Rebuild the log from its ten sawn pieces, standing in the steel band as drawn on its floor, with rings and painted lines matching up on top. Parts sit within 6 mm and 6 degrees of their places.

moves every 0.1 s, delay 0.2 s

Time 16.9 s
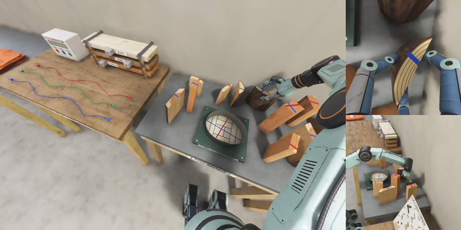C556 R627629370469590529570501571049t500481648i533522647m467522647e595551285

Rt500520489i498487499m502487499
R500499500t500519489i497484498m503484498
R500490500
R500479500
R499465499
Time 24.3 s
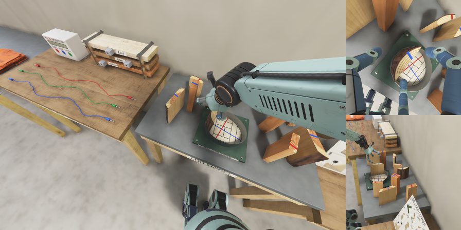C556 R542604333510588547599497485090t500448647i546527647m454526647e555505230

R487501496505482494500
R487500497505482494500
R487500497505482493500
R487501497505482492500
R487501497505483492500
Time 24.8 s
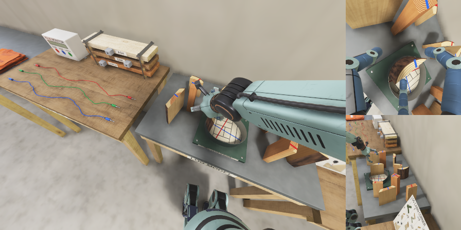C556 R535604331501582557597486518090t500448647i546527647m454526647e556505226

R487500498504483492500
R487500499504483492500
R488501500504484491500
R488501500503484490500
R488500501503483490500
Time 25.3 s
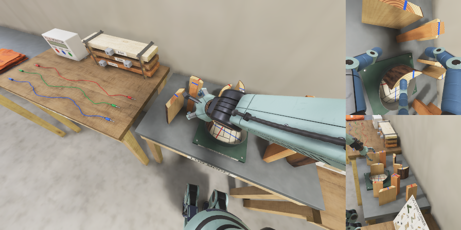C556 R528604330494577563583469546090t500448647i546527647m454526647e557505224

R488500502503484490500
R488500502502484489500
R488500503501484489500
R490500504500485489500
R490500505500484489500
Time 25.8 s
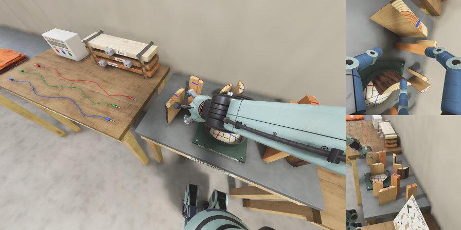C556 R521604331489575565558452566090t500448647i546527647m454526647e557505226

R489500506499484489500
R490500507499484489500
R490500508498484488500
R491500508497485488500
R491500509496484489500
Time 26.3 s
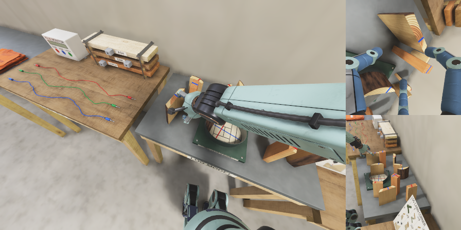C556 R515604333486578561525444579090t500448647i546527647m454526647e555506231

R492499510495484489500
R492499510495484489500
R492500510494484489500
R492500511493485490500
R493499512493485491500
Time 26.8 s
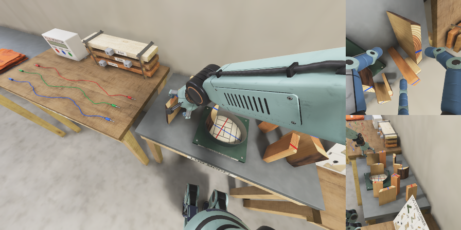C556 R511604338487586550489449585090t500448647i546527647m454526647e552507239

R493499513492484491500
R494500513491484491500
R494501513491485492500
R494500513491485493500
R494500513491484493500
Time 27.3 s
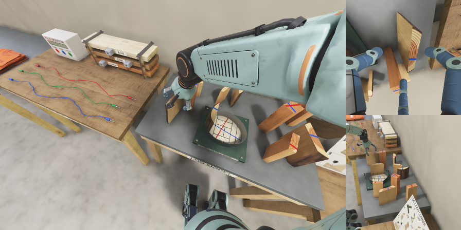C556 R507604344491594533456466583090t500448647i546527647m454526647e547511251

R494500514490485493500
R494500514490485494500
R494500514490484495500
R495501513490485496500
R495503512491487497500
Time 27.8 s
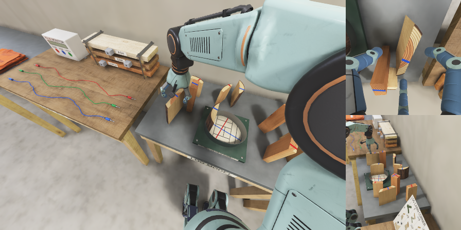C556 R504604350496599514430487571090t500448647i546527647m454526647e540518265

R496510509494491498500
R498516505497495499500
R500512501
hold
hold
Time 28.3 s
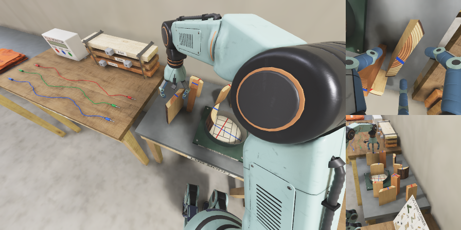C556 R501608355499600499417500555090t500448647i546527647m454526647e534527277

R500501500
Rt500505500i496497500m504498500
R500505500
R500510500500500499500t500505500m504498500
R500515500t500501500i499500500m501500500
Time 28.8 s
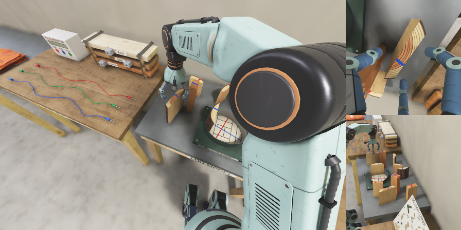C556 R501610355499600499417500555088t500448647i545527647m455526647e534528277

R500517500t500507499i491495499m509495499
R500515500t500502500i497499500m502498500
R500512500t500508499i490494499m510494499
R500507500t500498500i502501500m498501500
hold
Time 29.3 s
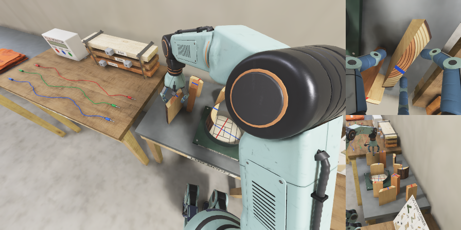C556 R501617355500600499417501555072t500456646i538522646m462522646e534529279

hold
hold
Rt500511500i491494500m509495500
Rt500508504
Rt500508504i490494501m510494501
